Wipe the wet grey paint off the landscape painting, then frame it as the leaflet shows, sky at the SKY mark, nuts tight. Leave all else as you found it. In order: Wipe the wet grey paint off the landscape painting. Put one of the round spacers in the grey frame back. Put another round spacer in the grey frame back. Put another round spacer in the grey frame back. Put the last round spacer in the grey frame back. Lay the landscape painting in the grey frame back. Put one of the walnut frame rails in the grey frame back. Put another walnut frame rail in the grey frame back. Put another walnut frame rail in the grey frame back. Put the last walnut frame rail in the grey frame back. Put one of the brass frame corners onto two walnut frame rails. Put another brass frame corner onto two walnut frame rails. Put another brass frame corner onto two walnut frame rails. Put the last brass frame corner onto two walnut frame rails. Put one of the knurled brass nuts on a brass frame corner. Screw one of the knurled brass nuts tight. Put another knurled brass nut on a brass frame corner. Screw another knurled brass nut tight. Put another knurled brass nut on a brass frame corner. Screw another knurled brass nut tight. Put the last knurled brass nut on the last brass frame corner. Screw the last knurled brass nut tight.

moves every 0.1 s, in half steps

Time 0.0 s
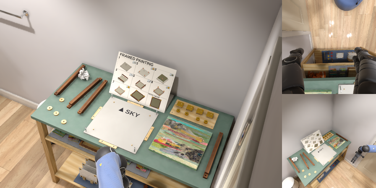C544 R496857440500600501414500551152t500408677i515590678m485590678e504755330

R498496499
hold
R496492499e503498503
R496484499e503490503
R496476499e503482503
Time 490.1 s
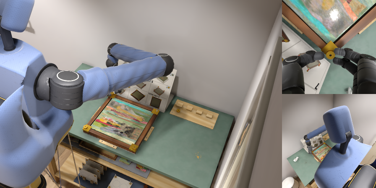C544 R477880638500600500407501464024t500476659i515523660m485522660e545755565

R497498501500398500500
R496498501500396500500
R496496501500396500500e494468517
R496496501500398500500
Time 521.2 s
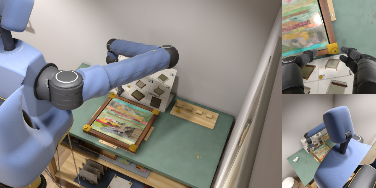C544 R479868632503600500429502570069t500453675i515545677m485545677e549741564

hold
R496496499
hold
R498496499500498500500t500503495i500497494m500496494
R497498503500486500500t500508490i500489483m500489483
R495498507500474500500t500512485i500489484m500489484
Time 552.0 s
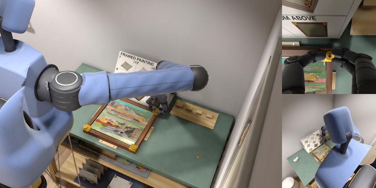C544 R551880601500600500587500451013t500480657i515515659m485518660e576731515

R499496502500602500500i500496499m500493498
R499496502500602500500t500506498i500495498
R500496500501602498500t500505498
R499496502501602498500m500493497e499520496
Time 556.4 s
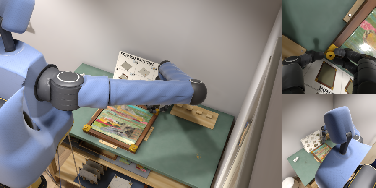C544 R553880601500600500402500478024t500476659i515523660m485523660e576746507

R497494503502400501500
R497496501500398500500e500482511
R496496501500398500500
R493496502500398500500e499482515
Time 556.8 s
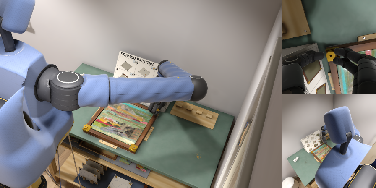C544 R552880601500600500442500418024t500476659i515523660m485523660e576742510

R494496500500398500500
R496496499500398500500e500480513
R496498499500398500500
R494496500502398501500e499478515
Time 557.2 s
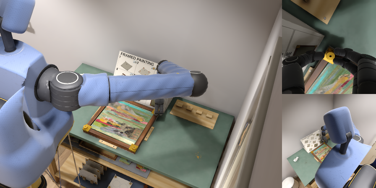C544 R552880601500600500513500401024t500476659i515523660m485523660e576738512

R494496498500398500500
R494496498500400500500
R496496499500400500500
R497498497500398500500e498482512
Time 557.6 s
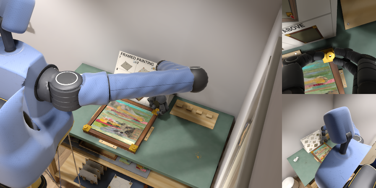C544 R551879601500600500576500435024t500476659i515523660m485523660e576733515

R497496497500398500500
R495496496499404502500t500505500i500495500m500495500e497480514
R497496497499422502500
R499496497500444500500t500505500m500495500
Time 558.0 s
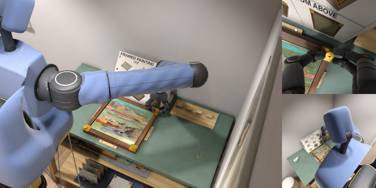C544 R551879601500600500600500493017t500479659i515519660m485519660e576728517

R497498497500470500500t500499500i500495500m500495500
Ri500495500m500500499
R498496499i500495500
Rt500502499i500500499m500498499
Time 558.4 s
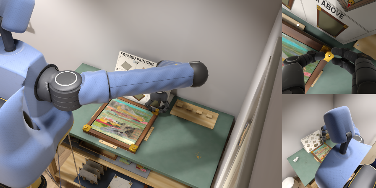C544 R551879601500600500600500501016t500478659i515515660m485518660e576728518

R496496501501506498500t500505498i500499499m500496499
R496496501501524498500t500504498e499504502
R497496501500546500500t500504498i500498499
R497496501500570500500i500497498m500495498
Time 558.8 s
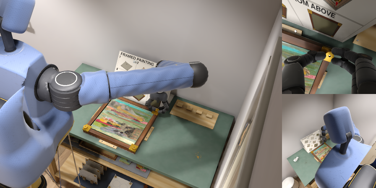C544 R551879601500600500599500485014t500480658i515516660m485517660e576728517

R497496501500590500500t500504498i500496498
R499498502501600498500t500505498m500494497
R499496502501602498500t500505497i500495497m500493496e501522492
R499496502500602500500i500496498m500493497
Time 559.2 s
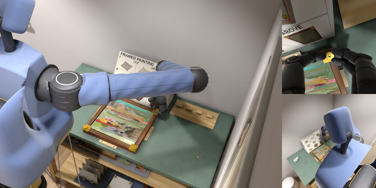C544 R552879601500600500559500420013t500481658i515516660m485517660e576733514

R499496502500602500500
R499496502500602500500
R499496502501602498500e500526489
R499496502501602498500t500504498m500493496
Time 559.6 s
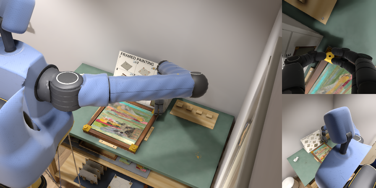C544 R552879601500600500490500401013t500481657i515516660m485517660e577738511

R499496502500602500500e499522491
R499496502500602500500i500495497m500492496
R499496502500602500500
R499496502500602500500e499522491
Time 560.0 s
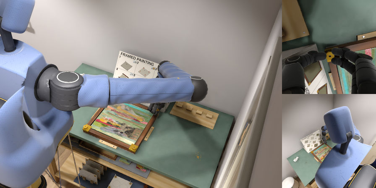C544 R552880601500600500425500433013t500482657i515516660m485518660e577742509

R499496502500602500500
R499496502500602500500t500503499
R499496502500602500500e498520493
R499496502501602498500i500494497
